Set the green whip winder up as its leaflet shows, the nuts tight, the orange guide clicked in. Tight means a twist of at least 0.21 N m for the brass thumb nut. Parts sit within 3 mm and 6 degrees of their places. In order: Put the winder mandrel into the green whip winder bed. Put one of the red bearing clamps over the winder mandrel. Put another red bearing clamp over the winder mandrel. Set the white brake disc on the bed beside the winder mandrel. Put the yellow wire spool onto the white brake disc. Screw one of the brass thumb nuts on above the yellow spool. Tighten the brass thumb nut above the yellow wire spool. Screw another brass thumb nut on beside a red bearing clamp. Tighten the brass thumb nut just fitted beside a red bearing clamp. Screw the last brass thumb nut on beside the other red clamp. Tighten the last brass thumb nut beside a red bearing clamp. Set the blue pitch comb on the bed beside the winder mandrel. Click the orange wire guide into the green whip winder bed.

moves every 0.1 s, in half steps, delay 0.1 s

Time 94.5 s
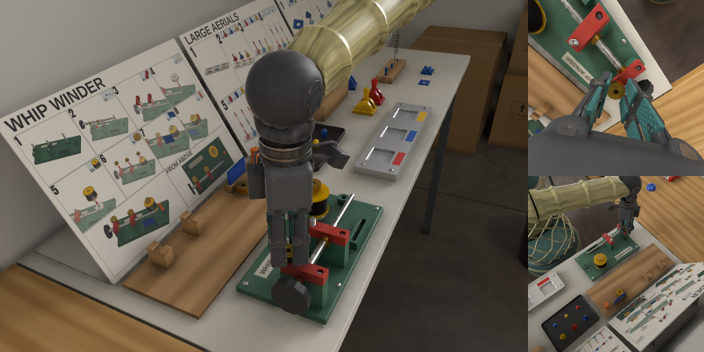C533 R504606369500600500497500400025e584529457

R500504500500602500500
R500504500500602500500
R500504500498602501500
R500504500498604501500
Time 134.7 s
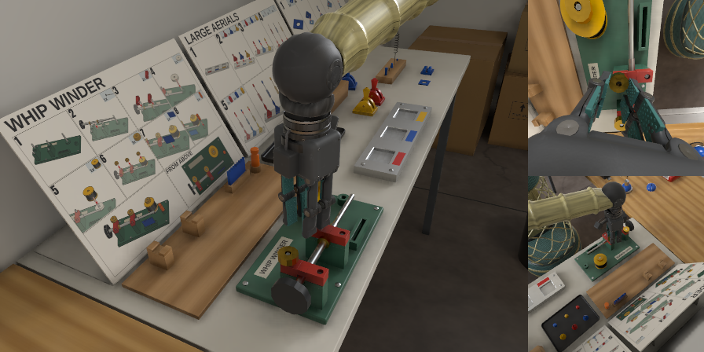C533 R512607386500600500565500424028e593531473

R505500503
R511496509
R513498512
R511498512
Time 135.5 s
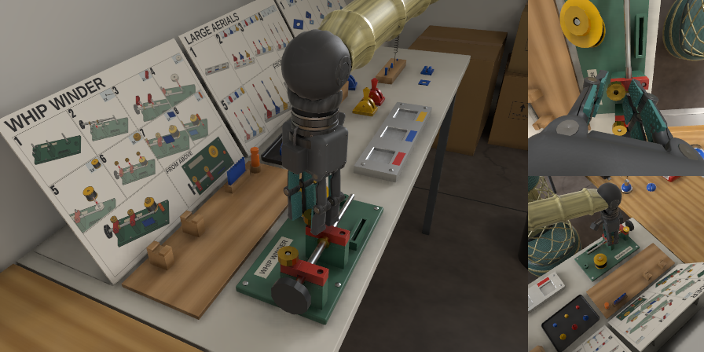C533 R515607389500600500565500424037e595531476

R499500498500500500463
hold
hold
hold
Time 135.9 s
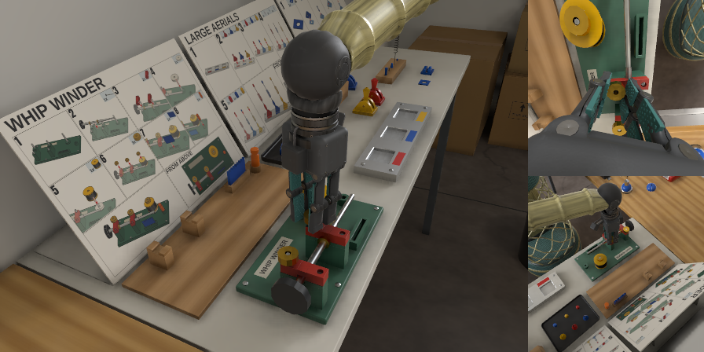C533 R515607389500600500565500424025e595531476

R500500500500524500500
R500500500500564500500
R500500500500594500500
R500500500500604500500
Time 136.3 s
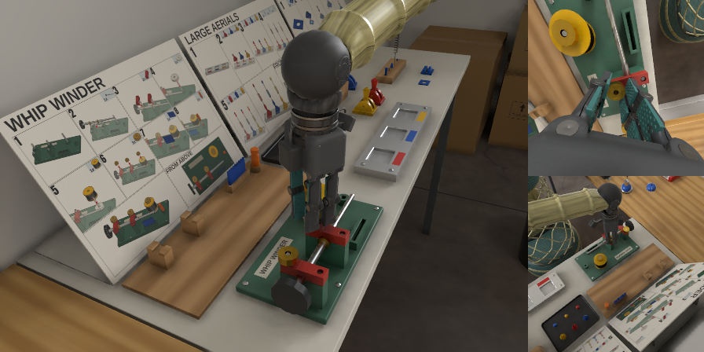C533 R515607389500600500530500404025e595529476

R500500500499604498500e502494499
R500500500499604498500
R500500500500606500500
R500500500498606501500e500492500
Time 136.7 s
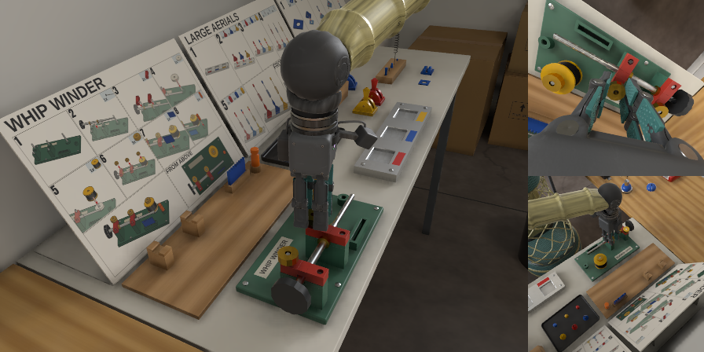C533 R514607389500600500454500411025e595527475

R500500500498604501500
R500500500498604501500
R500500500497606500500
R500500500497606500500e501494502
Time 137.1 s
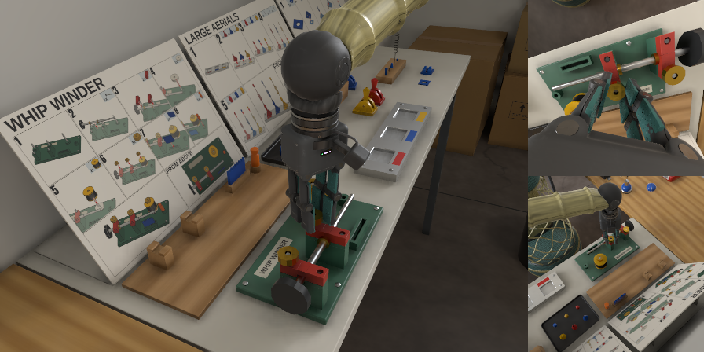C533 R514607389500600500405500469025e595525475

R500500500500606500500
R500500500500606500500
R500500500500604500500
R500500500500604500500
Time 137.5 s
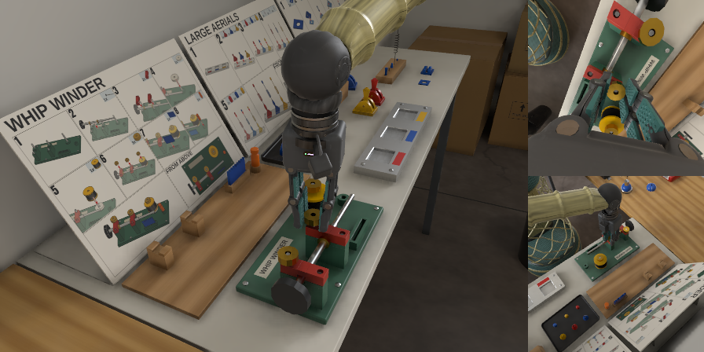C533 R515607389500600500411500546025e595522474

R500500500500604500500e502490499
R500500500500604500500
R500500500498606501500
R500500500497606500500
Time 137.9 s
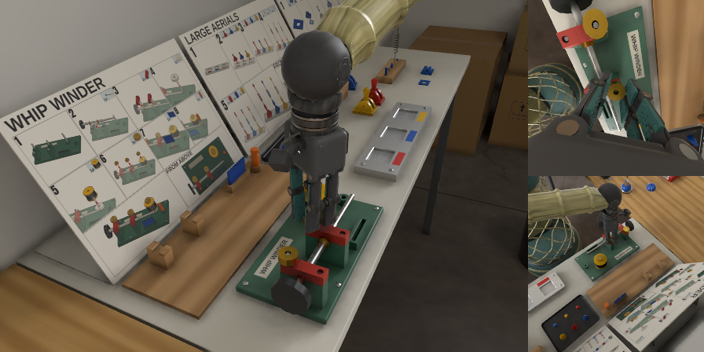C533 R515607389500600500469500595025e595519473

R500500500499604498500
R500500500499604498500
R500500500500606500500e499484493
R500502500500606500500
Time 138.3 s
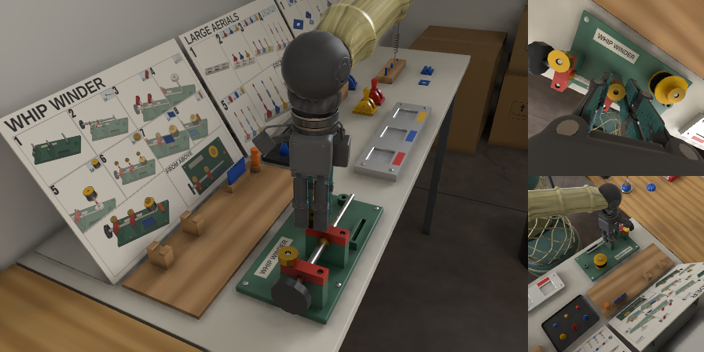C533 R515607389500600500545500589025e595515472

R500502500499604498500
R500502500499604498500
R500502500500604500500
R500502500500604500500
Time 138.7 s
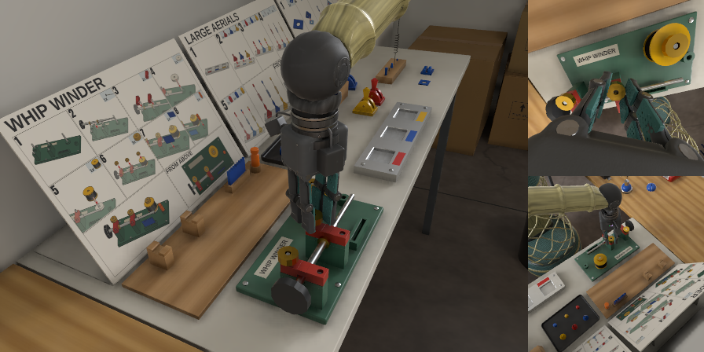C533 R514607389500600500595500532025e595510470

R500502500500606500500e499480490
R500502500500598500500
R500502500500566500500
R500502500500536500500
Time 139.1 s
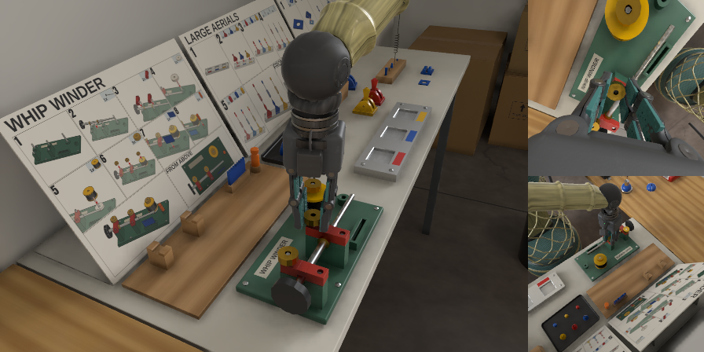C533 R514607389500600500594500467025e595506467

R500502500500522500500
R500502500500520500500
R500502500500520500500
R500502500500520500500
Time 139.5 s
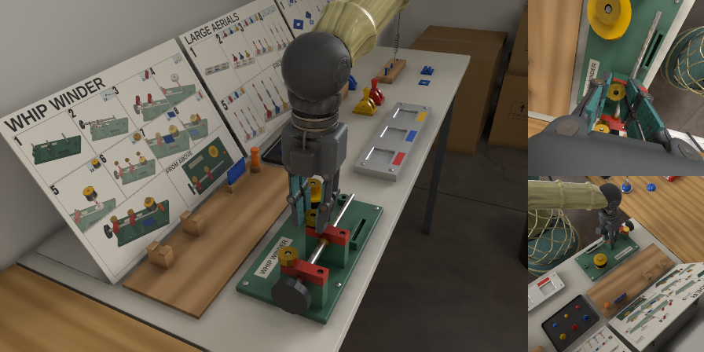C533 R514607389500600500588500452025e595504467

R500502497499520498500e501486492
R503504495499520498500e498430449
R502504496499520498500e500386412
R500504497502520499500e501392401
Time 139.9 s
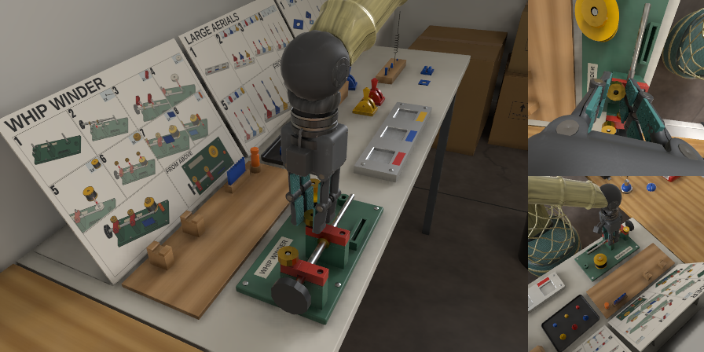C533 R514607389500600499579499439025e595491457

R503504497502528499500e502396381
R503504497502538499500e504394353
R503504497504546499500e503408337
R503504497504548499500e505430339
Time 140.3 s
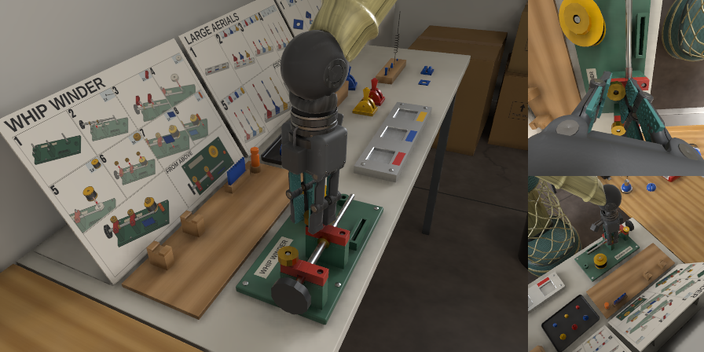C533 R514607389500600499560499420025e596470430

R502504499503544500500e505454360
R502504499503526500500e503478412
hold
hold
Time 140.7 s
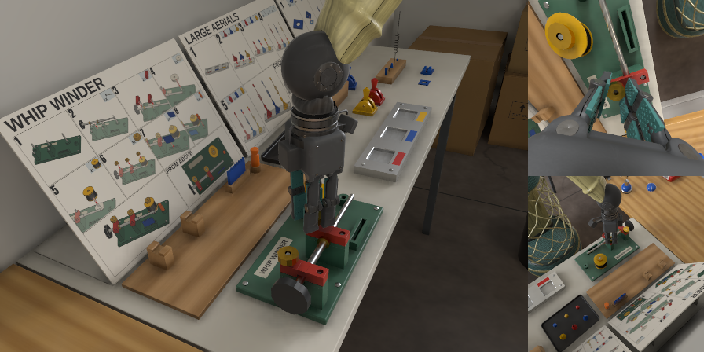C533 R514607389500600500542500409025e597464412

R500504500500500500512
hold
R502502499502498499500
hold
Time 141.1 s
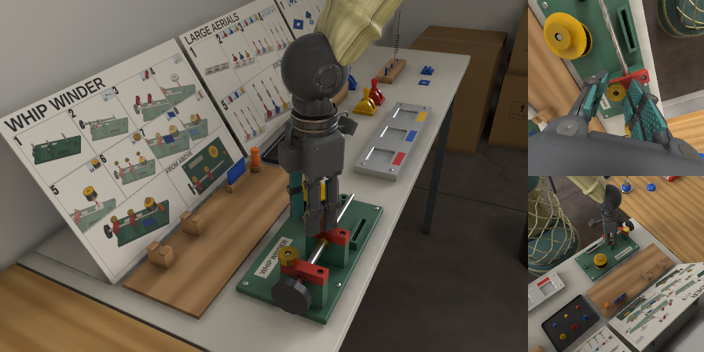C533 R514607389500600500542500409037e596464412

hold
R500500500500472500500
R500500500500428500500
R500500500500398500500
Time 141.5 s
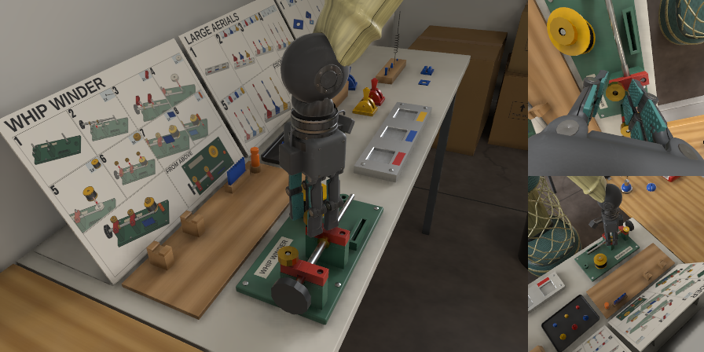C533 R514607389501600500563500422037e596466417

R500498500498390501500e497524572
R499500498498390501500
R499500498501390502500
R500500500501390502500
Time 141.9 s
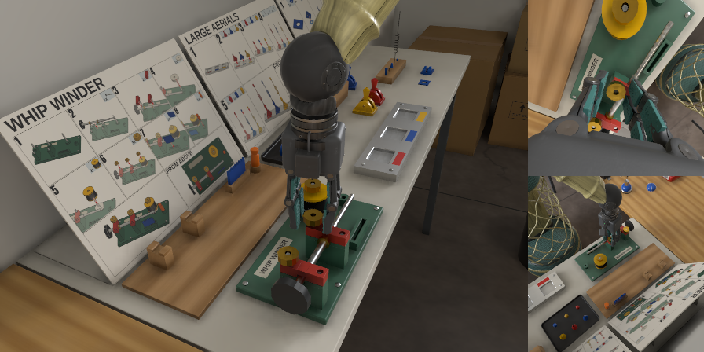C533 R514607389500600500600500493037e595472432

R502500499500390500500
R500500500500390500500e498538561
R500500500500392500500
R502500499500390500500
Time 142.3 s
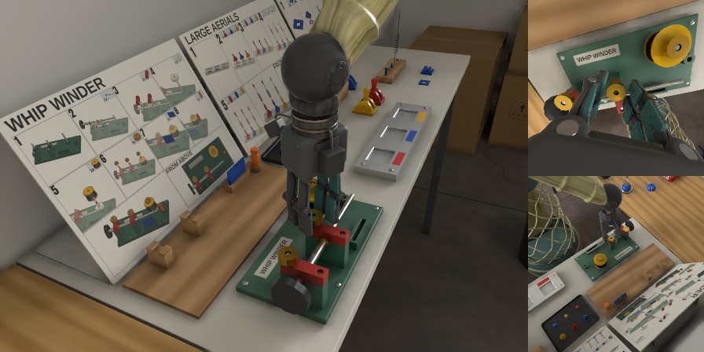C533 R514607389500600500573500568037e595480445

R502500499500390500500
R500500500500392500500
R500500500500392500500e500540540
R500500500498390501500
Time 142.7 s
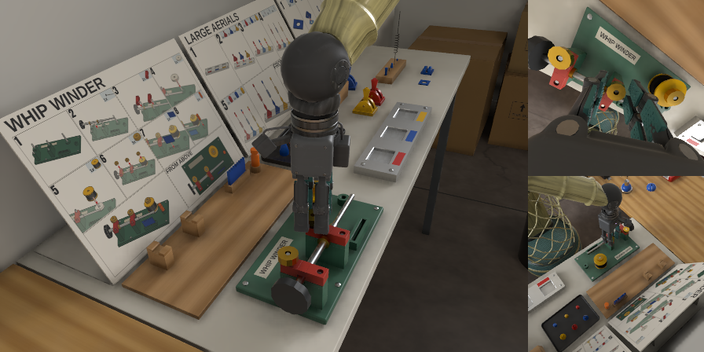C533 R515607389500600500501500600037e595489456

R500500500498390501500
R500500500501390502500
R499500498501390502500e499532523
R500500497500390500500
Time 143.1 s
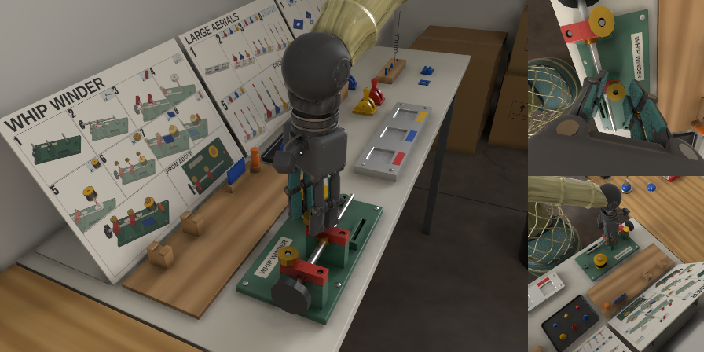C533 R514607389500600500427500568037e595498462

R500500500500394500500
R501500502501396502500
R500500500501396502500
R500500497500394500500
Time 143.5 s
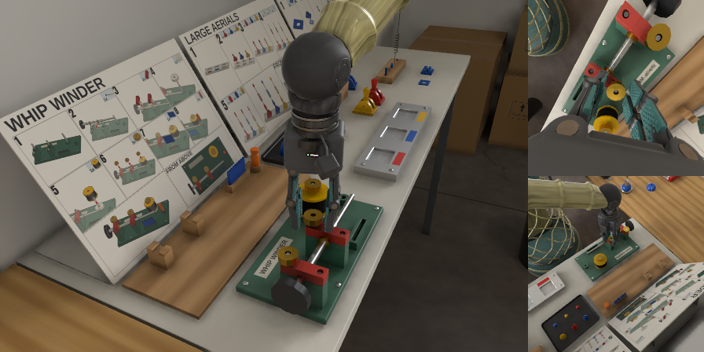C533 R515607389500600500400500496037e595505467

R500500500500396500500
R500500500500396500500
R500500500501396502500
R500500497501396502500
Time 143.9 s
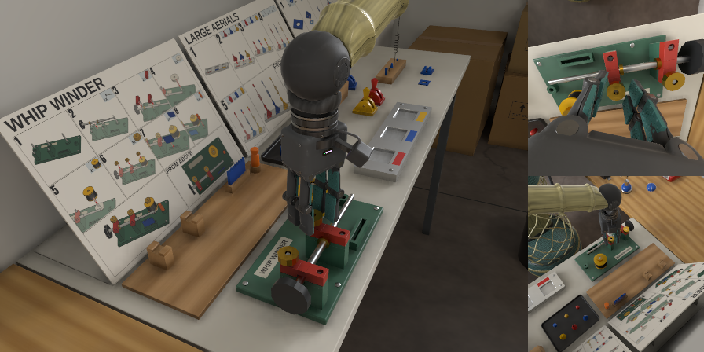C533 R514607389500600499431500427037e595511470

R500500500501394502500
R500500500500396500500
R501500502502396499500
R500498500501394502500
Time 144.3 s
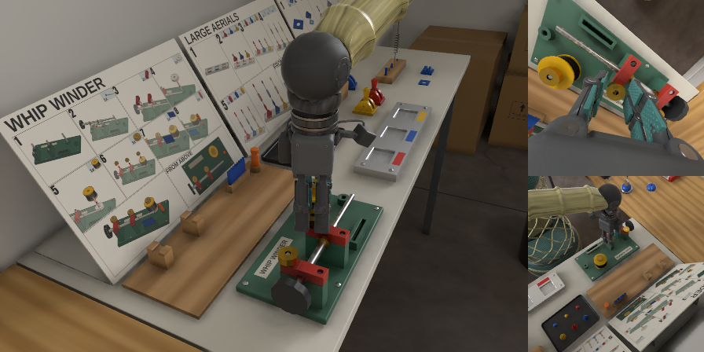C533 R514607389500600500502500400037e595516472

R500500497501394502500
R502500499501400502500
R500500500500436500500
R500500500500474500500
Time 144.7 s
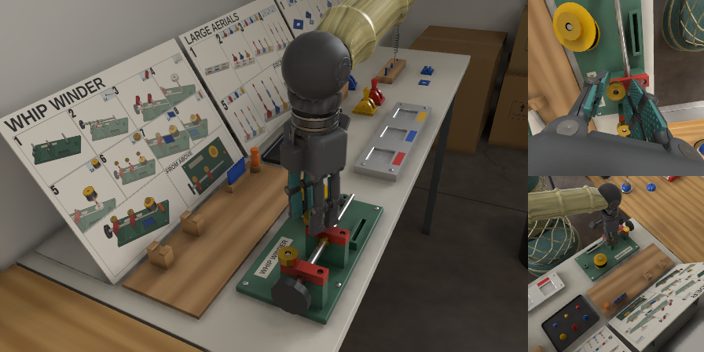C533 R515607389500600500564500423037e595519473

hold
hold
R502500499500502500463
hold
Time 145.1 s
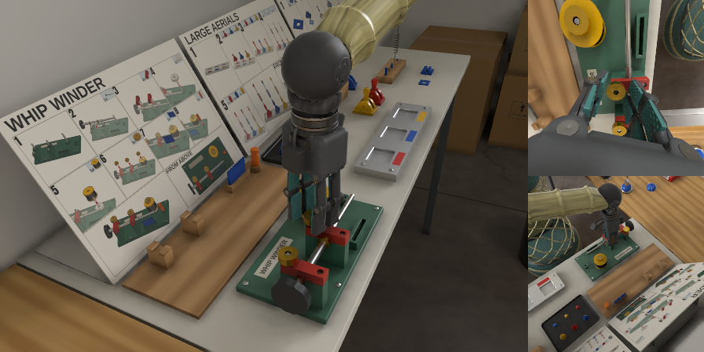C533 R515607389500600500565500424035e595519473

R500500500500500500500
hold
R500500500500504500500
R500500500500540500500
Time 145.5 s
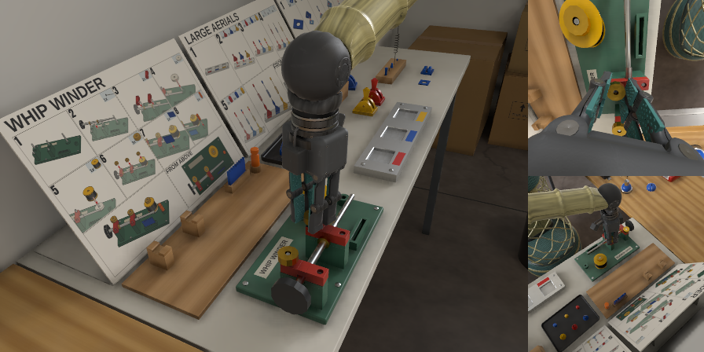C533 R515607389500600500564500424025e595519473

R499500498500580500500
R499500498499600498500
R500500500499604498500
R500500500500604500500
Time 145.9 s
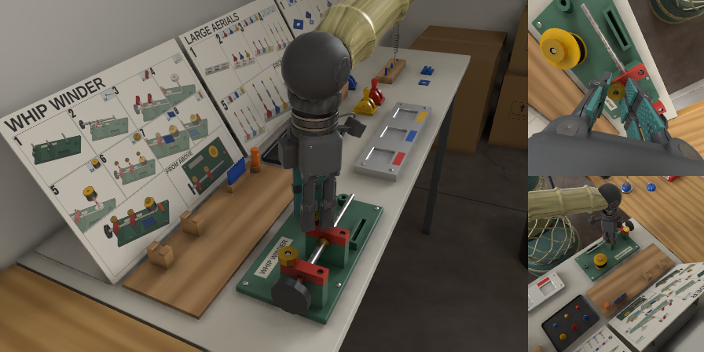C533 R515607389500600500503500400025e595515472

R500500500500604500500
R500500500499606498500
R500500500499606498500
R500500500500604500500
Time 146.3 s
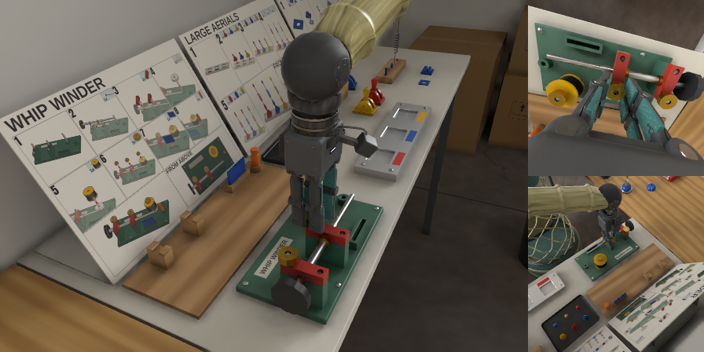C533 R515607389500600500432500427025e595511470

R500500500500606500500
R500500500500606500500
R500500500500604500500e501466483
R500500500500604500500
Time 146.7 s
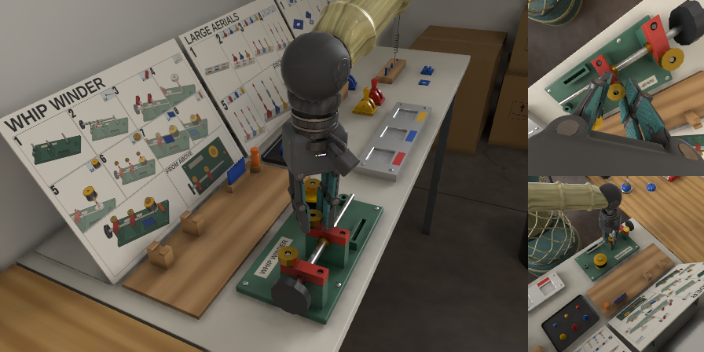C533 R514607389500600500400500496025e595505467

R500500500500606500500
R500500500500606500500
R502500499500608500500
R502500499500608500500
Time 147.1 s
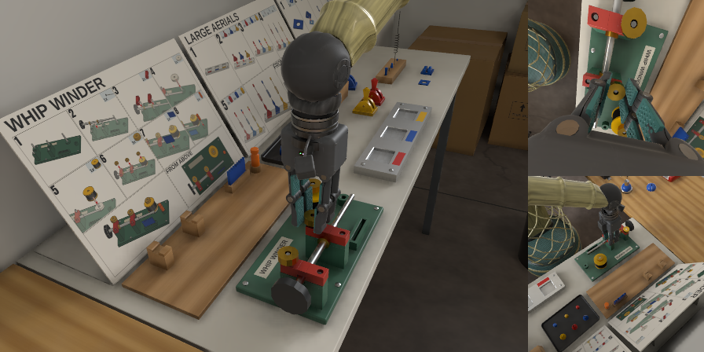C533 R514607389500600500427500568025e595498463

R502500499499610498500e500460470
R502500499497610500500
R502500499500610500500
R502500499500610500500
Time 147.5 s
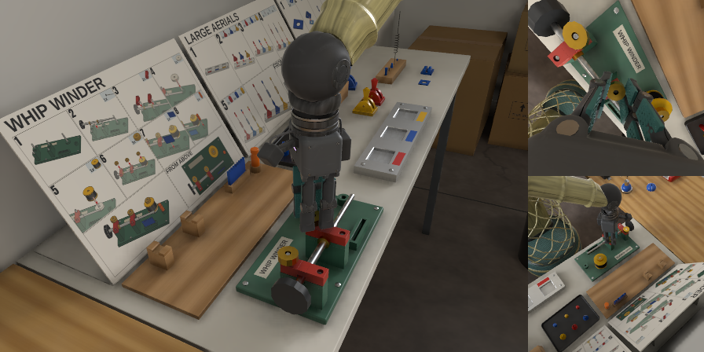C533 R514607389500600500500500600025e595490456

R502500499499610498500
R502500499499610498500
R502500499499610498500e500456449
R500502497500610500500
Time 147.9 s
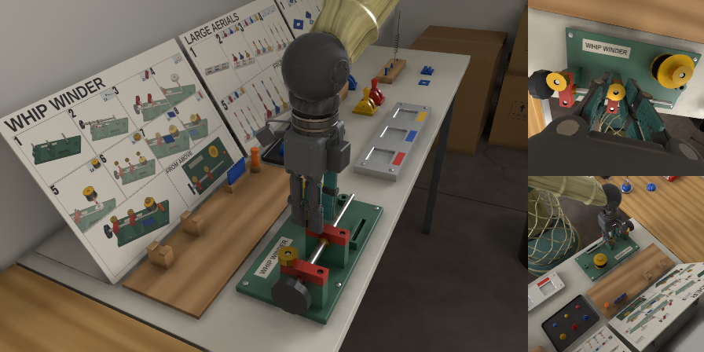C533 R514607389500600500573500568025e595481447

R500502497502610499500
R500502497499610498500
R502502499500610500500
R502502499502610499500e502464426
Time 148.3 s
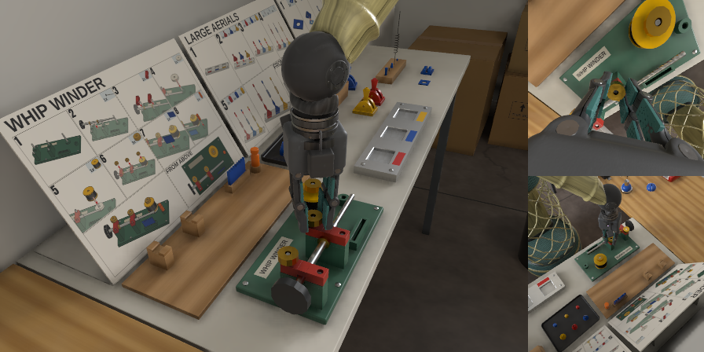C533 R514607389500600500600500493025e595473435

R502502499500610497500
R500502497500608497500
R502502499500602497500
R502502499500592497500e502478421
